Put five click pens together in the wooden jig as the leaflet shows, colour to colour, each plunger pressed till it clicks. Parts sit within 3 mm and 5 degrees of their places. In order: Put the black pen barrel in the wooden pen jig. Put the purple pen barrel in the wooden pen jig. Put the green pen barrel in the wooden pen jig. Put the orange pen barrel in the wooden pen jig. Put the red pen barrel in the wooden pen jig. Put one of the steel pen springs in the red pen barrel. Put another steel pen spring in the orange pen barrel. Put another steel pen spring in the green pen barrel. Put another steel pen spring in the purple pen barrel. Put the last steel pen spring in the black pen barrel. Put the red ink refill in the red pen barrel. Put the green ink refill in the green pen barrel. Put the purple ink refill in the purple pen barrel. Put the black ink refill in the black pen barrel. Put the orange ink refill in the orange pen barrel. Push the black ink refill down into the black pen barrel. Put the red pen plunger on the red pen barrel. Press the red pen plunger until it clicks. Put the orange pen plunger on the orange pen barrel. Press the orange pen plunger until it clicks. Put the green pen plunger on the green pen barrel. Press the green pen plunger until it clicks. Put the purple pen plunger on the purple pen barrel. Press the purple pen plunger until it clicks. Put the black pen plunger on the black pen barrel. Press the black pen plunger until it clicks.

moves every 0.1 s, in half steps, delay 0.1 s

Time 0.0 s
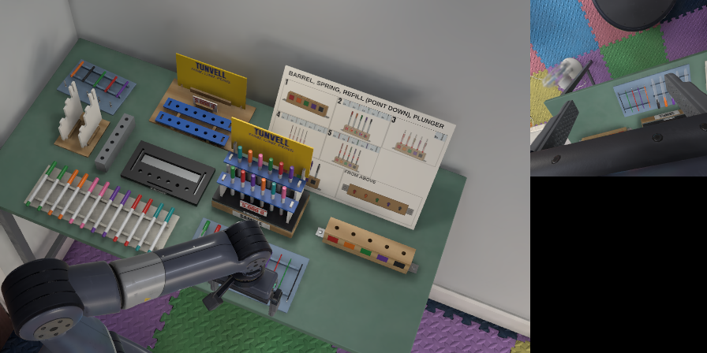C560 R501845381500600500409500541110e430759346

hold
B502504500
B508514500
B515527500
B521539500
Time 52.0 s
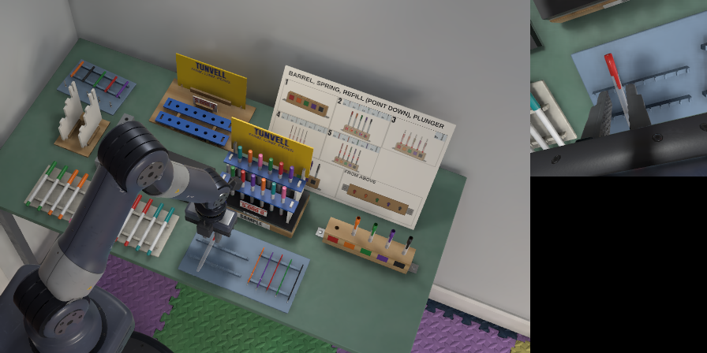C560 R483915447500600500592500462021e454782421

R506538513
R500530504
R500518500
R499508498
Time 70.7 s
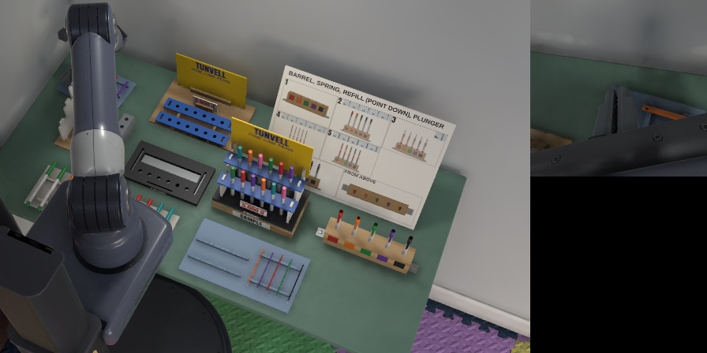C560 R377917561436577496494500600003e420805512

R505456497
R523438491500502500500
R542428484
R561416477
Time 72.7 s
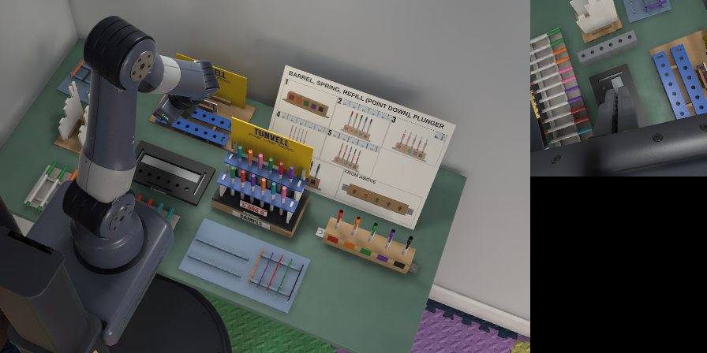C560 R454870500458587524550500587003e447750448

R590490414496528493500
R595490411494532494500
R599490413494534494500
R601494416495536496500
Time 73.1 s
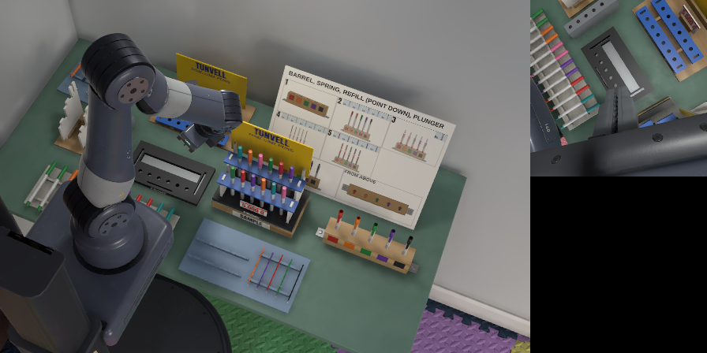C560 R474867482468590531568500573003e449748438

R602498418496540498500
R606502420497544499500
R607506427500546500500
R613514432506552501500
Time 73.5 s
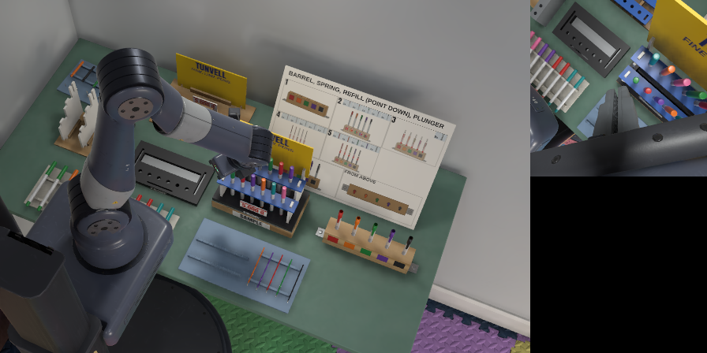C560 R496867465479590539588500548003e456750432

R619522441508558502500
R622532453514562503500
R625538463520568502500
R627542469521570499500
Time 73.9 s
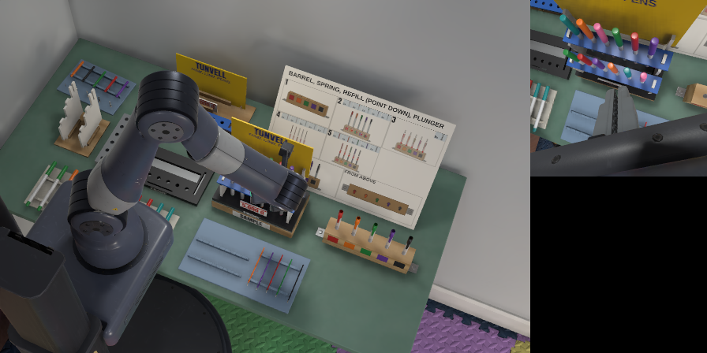C560 R522873455498584554600500504003e473757425

R620540470520568497500
R596534476516556495500
R565524483511538495500
R534512491505520497500
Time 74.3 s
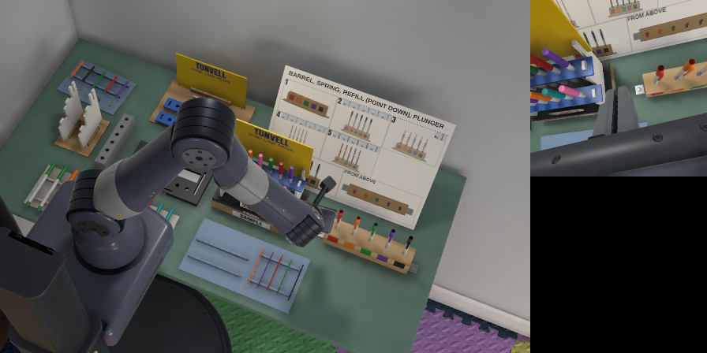C560 R542880449522577560594501465003e484764420

hold
hold
R499500503502502499500
hold
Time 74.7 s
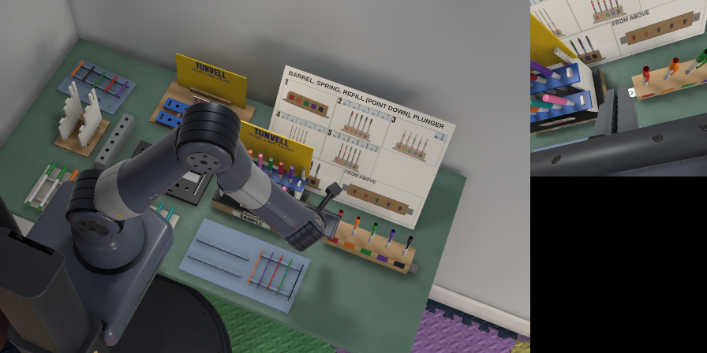C560 R544881449525576560592500462003e485765420

R500500500500500500500
hold
hold
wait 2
R497500502
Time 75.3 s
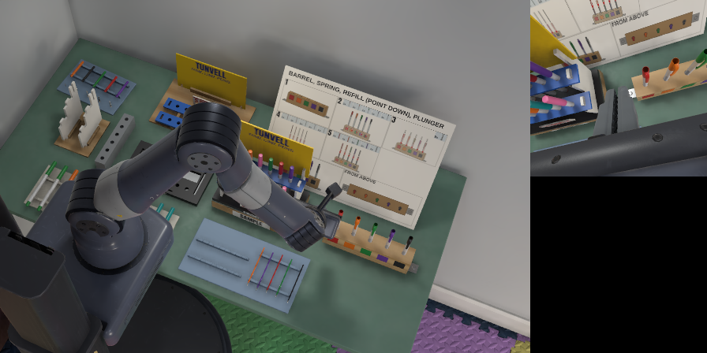C560 R544881449525576560592500462003e485765420

hold
R498498504
hold
hold
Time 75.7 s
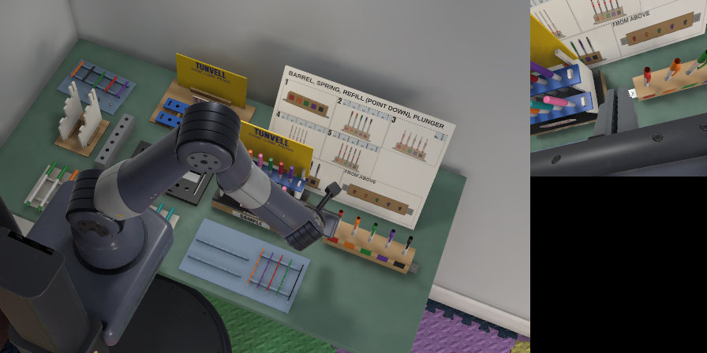C560 R544881450525576560592500462003e485765420

hold
R517500504
R534500510
R544500515
R548500517
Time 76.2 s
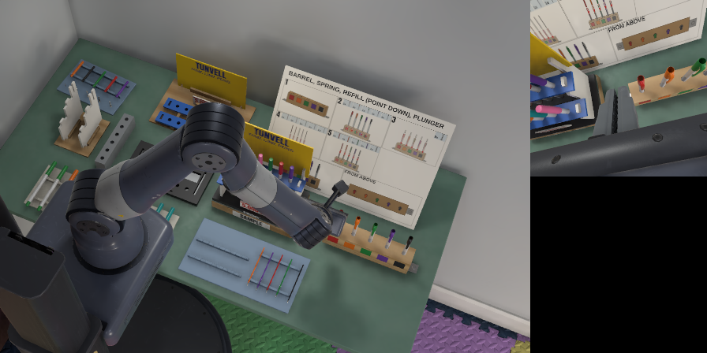C560 R551881452524576560592501462003e488767421

R542504514
R531508509
R515512505
R504514502
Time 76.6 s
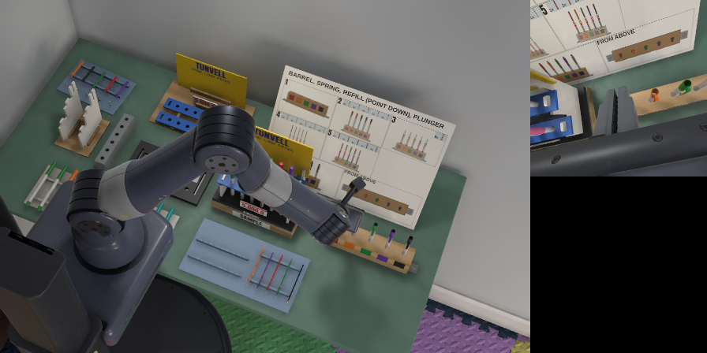C560 R557883454524576560592501462003e492771422

R500508500
hold
hold
R498504501
R498508501500500500511
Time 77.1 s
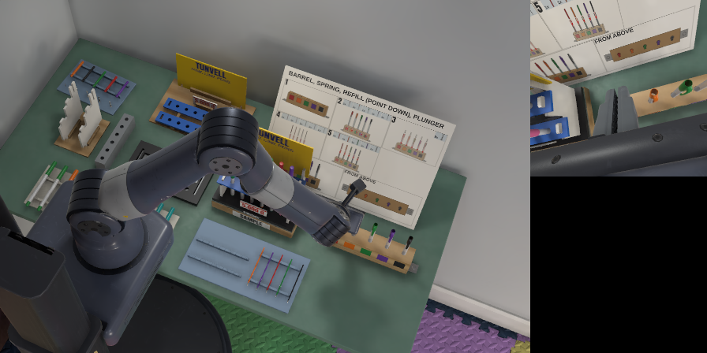C560 R557884454525576560592500462003e493772422

R498506501
hold
hold
R498498497
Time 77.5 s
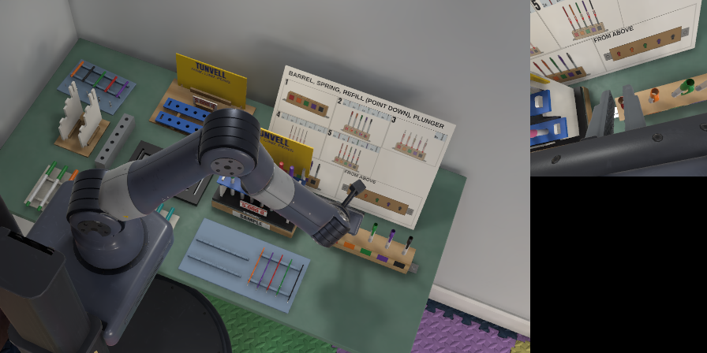C560 R557885454525576560592500462014e494772422

R491494482
R480486468499496498506
R452474471496484500500
R423468489490472504500
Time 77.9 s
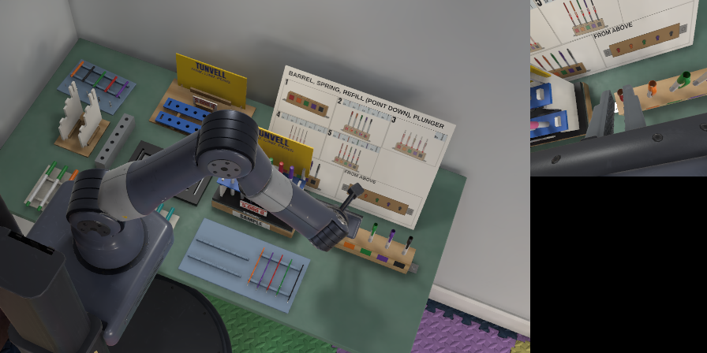C560 R554883449523577560593500464020e490769419

R400466513486460504500
R385464531483450503500
R382464538480446503500
R382464538479444501500
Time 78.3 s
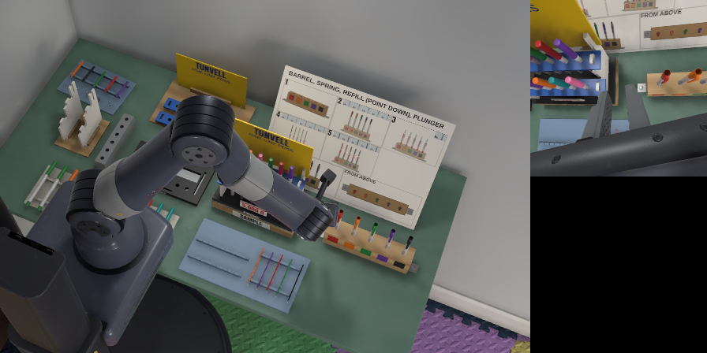C560 R532876452504583555600499495020e477759424

R380464539483444499500
R383466542485444498500
R384472548486446497500
R389480552488448496500
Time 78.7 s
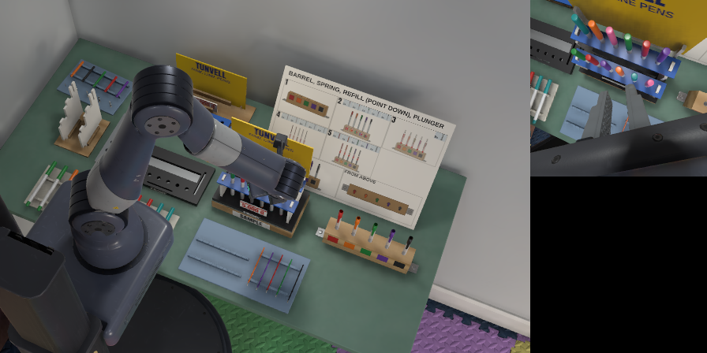C560 R507869461485590541594499535020e460751431

R390486558491448496500
R395494565494450499500
R399502572500454500500
R402510577501456502500
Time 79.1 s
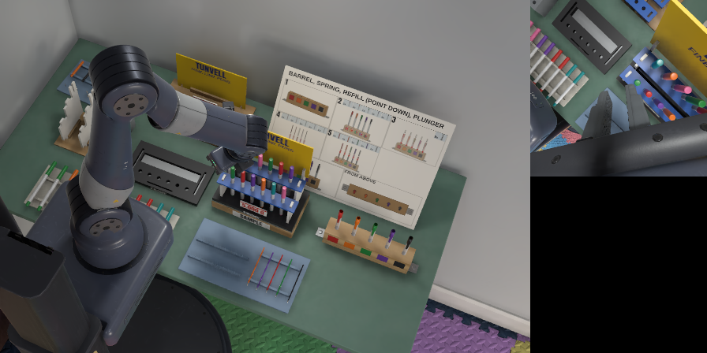C560 R484867474475593528574500567020e448748436

R405516582502458503500
R409522585504460507500
R419528585505466509500
R425530584506468510500
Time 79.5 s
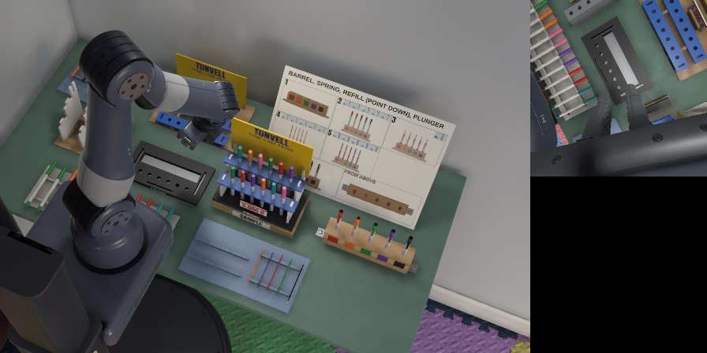C560 R462872493464591519548501588020e449750447

R438528574506474510500
R449526562505480509500
R444530570505478509500
R433538581505476511500
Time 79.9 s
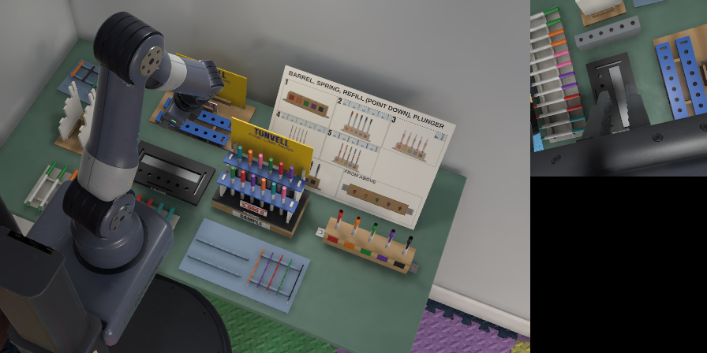C560 R451877506457589515533501594020e451755462

R425542588506474513500
R426542586506474513500
R422544583503476512500
R419548583502478511500
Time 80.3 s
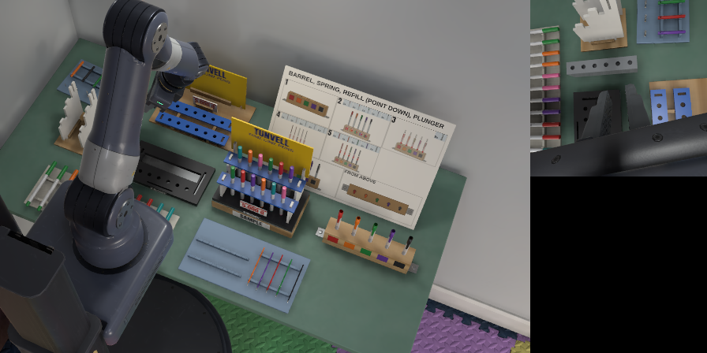C560 R435886525447584507514500599020e449767482

R420550580502480511500
R420550575502484511500
R415554571502488511500
R414556567503492508500
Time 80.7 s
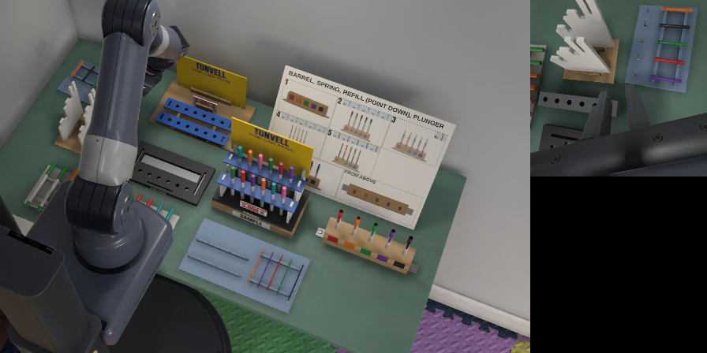C560 R417897542440580499500501600020e442782498

R414558563501494506500
R415554557501496506500
R433542544501498506500
R455530530
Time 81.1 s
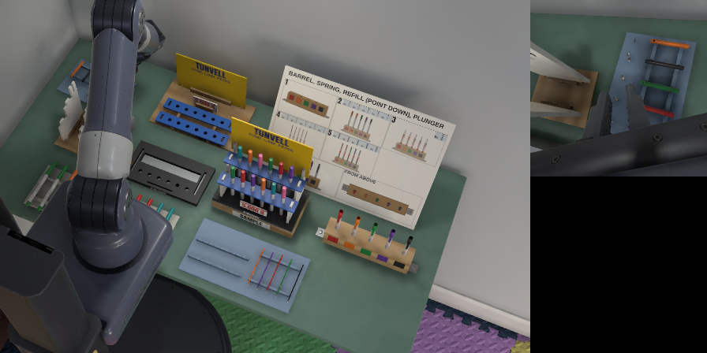C560 R399909555437577496494500600020e433796508

R479514515501500502500
hold
hold
hold
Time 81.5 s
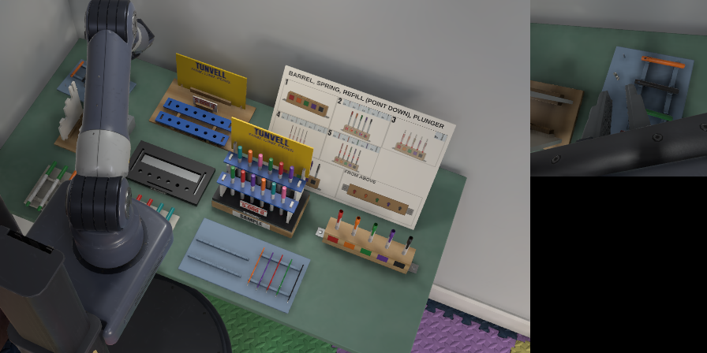C560 R395912558436577496494500600020e431799510

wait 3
R502498496
R504498495
hold
hold
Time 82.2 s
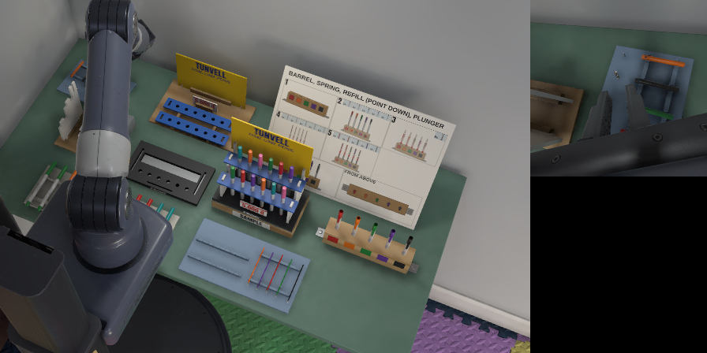C560 R396912558436577496494500600020e432799510

hold
R485506498
R469514496
R462518495
R466516495
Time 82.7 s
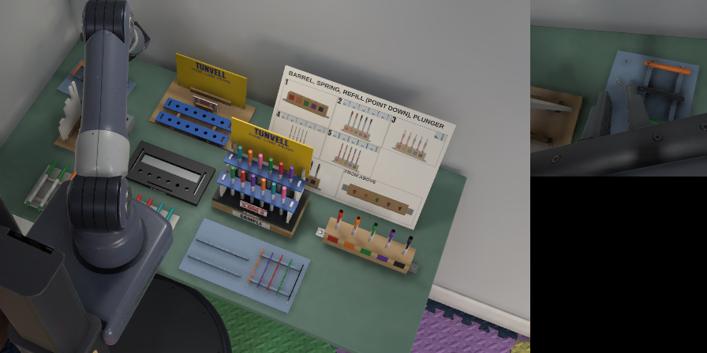C560 R390915557436577496494500600020e428801511

R473510498
R480506498
R491502496
R498500497
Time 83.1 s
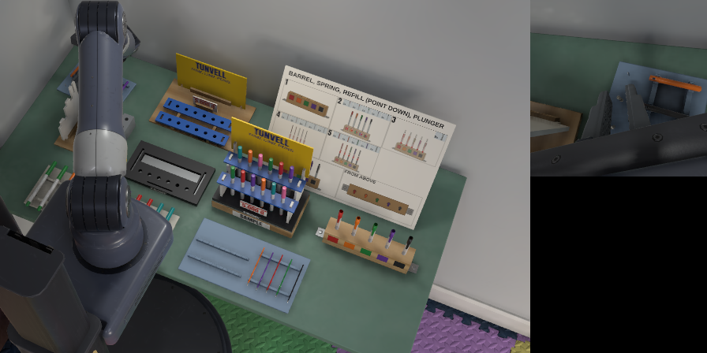C560 R385917557436577496494500600020e425803511

hold
hold
R501498497500500500480
hold
hold
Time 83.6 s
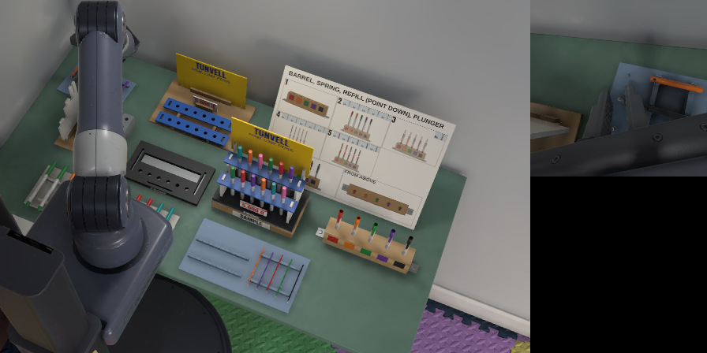C560 R385917557436577496494500600009e425803511

hold
hold
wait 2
R502478499
R505456497
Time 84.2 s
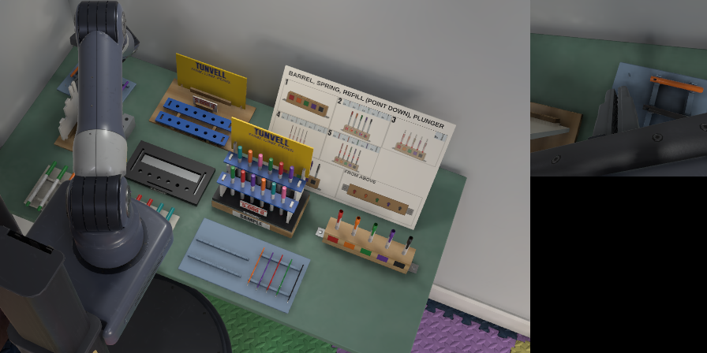C560 R385915557436577496494500600003e425801511

R520434495502502499500
R539422490502504499500
R559408485501508497500
R571408475499512498500
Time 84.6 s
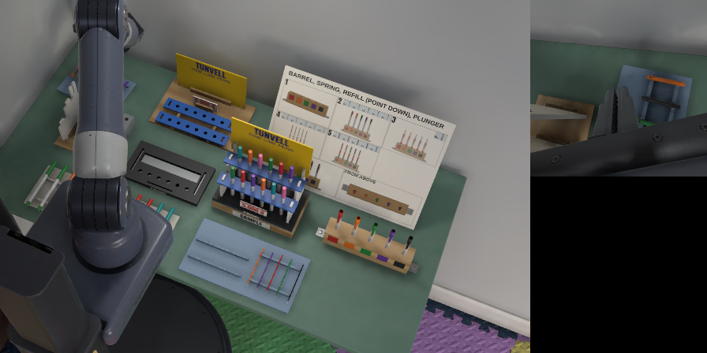C560 R393899556437578499498499600003e430787503

R581418457500520496500
R589432438499528494500
R590446425499532494500
R591456418499534494500
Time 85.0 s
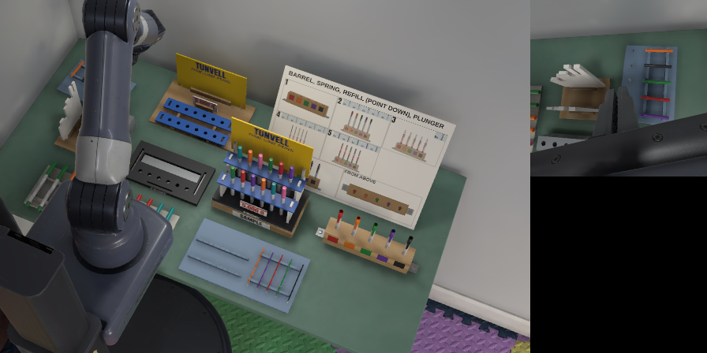C560 R412884544440580511517499598003e439770488

R590464414497536492500
R589468412496536490500
R588470410495538491500
R586474411496538493500
